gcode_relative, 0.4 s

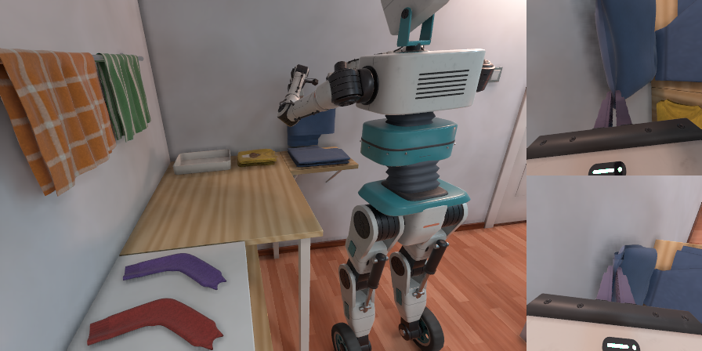R 722 -26 1072, 74 -9 -67, -67 8 -74, 8. L 743 170 1073, 73 -8 -67, -67 7 -74, 7. Base. Camera -742 685 1322, 90 -19 -40, -24 -97 -6

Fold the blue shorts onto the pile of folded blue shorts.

T1 G91 G1 X-8.1 Y0.7 Z-23.5 A0.0 B0.0 C0.0 S5.7
T2 G91 G1 X-8.2 Y1.6 Z-23.7 A0.0 B0.0 C0.0 S5.4
